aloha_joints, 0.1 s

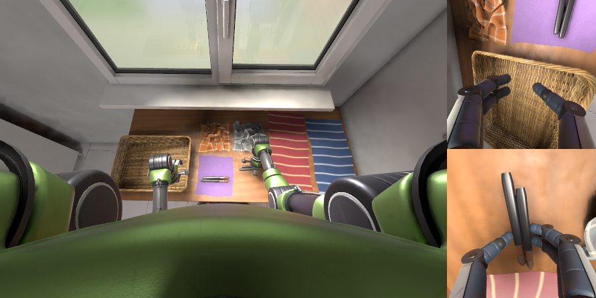R joints -6 2 64 4 -105 6, 355 -187 18, 0 0 -100, 100 -2 0, 25, tips 0 -21 145, 12 21 146, -12 22 146. L joints 8 -29 116 1 -101 -8, 311 236 160, 45 -4 -89, -89 -1 -45, 36, tips 0 27 146, 12 -26 146, -12 -26 146. Torso joints 798. Base. Head 0 69. Camera 88 0 1027, 36 0 -93, 0 -100 0
[0.132, -0.499, 2.032, 0.009, -1.768, -0.148, 0.28, 0.000, 0.027, 0.146, 0.012, -0.026, 0.146, -0.012, -0.026, 0.146, -0.096, 0.031, 1.118, 0.074, -1.841, 0.107, 0.20, 0.000, -0.021, 0.145, 0.012, 0.021, 0.146, -0.012, 0.022, 0.146, 0.798, 0.000, 0.000, 0.000, -0.001, 1.200]

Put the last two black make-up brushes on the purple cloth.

[0.132, -0.499, 2.032, 0.009, -1.768, -0.148, 0.29, 0.000, 0.027, 0.146, 0.012, -0.026, 0.146, -0.012, -0.026, 0.146, -0.096, 0.031, 1.119, 0.074, -1.842, 0.107, 0.08, 0.000, -0.013, 0.143, 0.012, 0.014, 0.144, -0.012, 0.014, 0.145, 0.798, 0.000, 0.000, 0.000, -0.001, 1.199]
